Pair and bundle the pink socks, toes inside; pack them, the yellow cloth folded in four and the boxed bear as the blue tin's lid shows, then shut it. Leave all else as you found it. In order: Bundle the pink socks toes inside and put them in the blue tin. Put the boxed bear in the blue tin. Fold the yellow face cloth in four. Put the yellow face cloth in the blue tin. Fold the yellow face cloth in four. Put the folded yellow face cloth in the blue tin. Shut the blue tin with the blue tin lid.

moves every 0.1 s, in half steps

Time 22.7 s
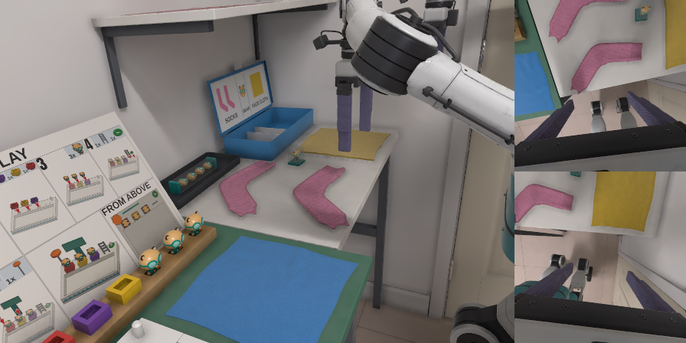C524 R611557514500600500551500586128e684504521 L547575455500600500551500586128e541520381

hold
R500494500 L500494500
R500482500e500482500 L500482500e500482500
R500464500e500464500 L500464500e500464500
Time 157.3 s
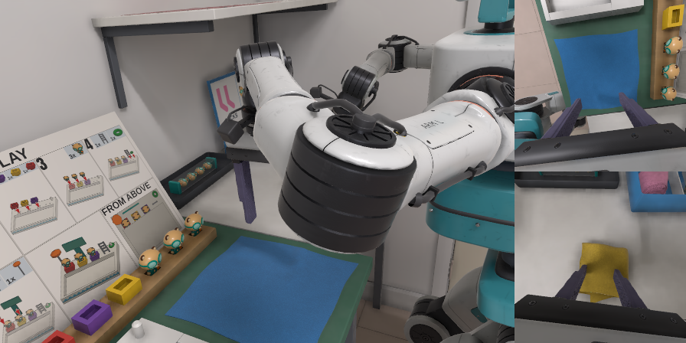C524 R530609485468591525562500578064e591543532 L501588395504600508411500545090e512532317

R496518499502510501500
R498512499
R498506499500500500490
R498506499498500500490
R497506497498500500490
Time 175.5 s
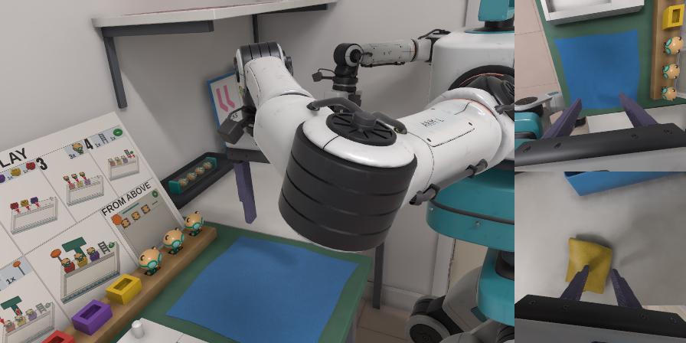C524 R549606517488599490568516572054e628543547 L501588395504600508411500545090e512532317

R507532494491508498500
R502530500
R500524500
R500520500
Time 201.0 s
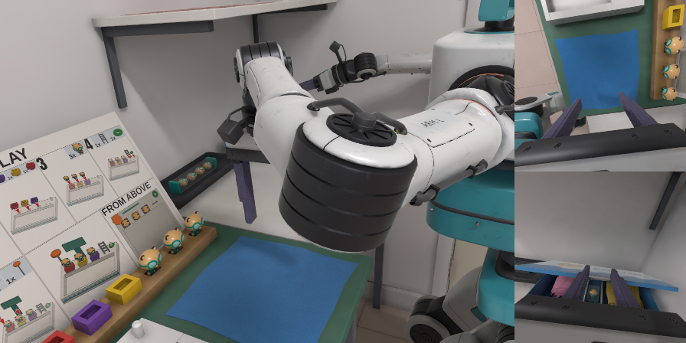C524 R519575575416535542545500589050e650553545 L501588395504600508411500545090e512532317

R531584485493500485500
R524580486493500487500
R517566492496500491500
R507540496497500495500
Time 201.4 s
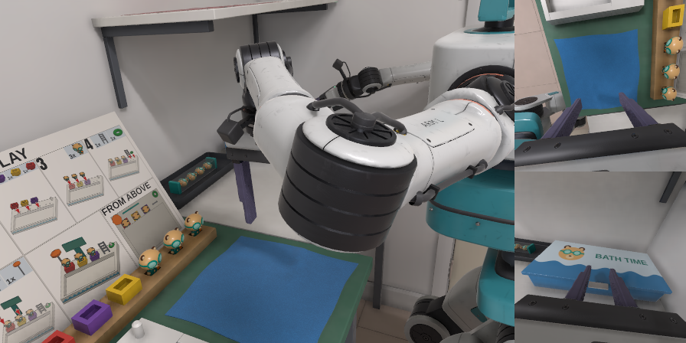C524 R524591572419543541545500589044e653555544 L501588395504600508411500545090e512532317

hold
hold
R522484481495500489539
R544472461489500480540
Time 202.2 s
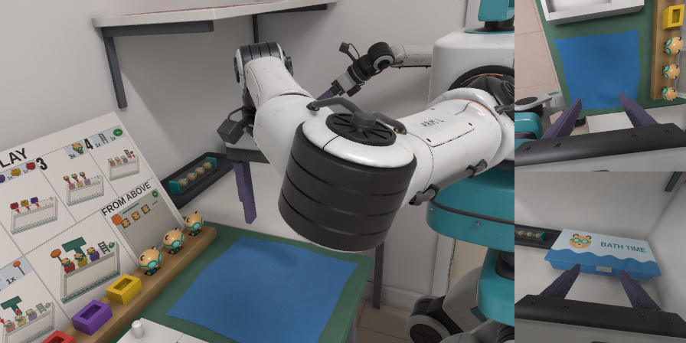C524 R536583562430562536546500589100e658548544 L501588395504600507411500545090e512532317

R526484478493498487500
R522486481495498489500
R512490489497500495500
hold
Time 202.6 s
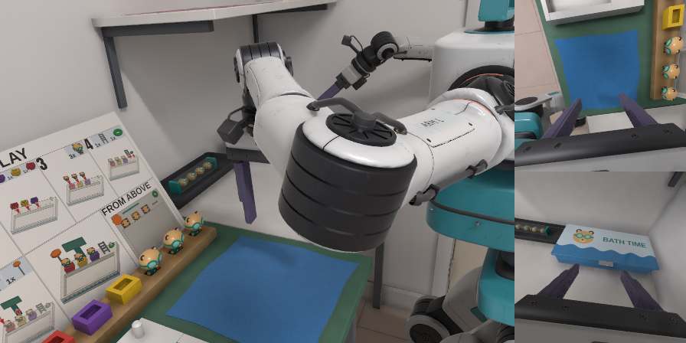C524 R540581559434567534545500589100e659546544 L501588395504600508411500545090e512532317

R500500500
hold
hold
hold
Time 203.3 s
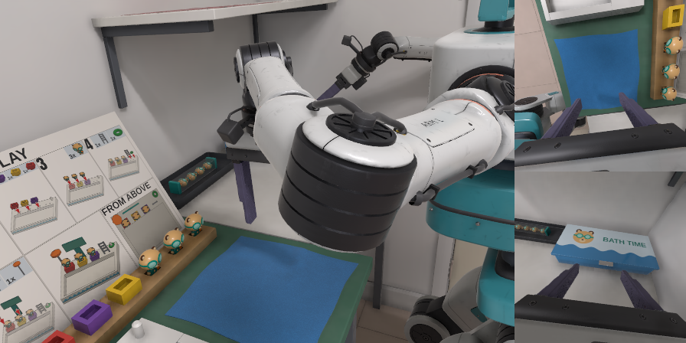C524 R540581559433567534545500589100e659546544 L501588395504600508411500545090e512532317

done
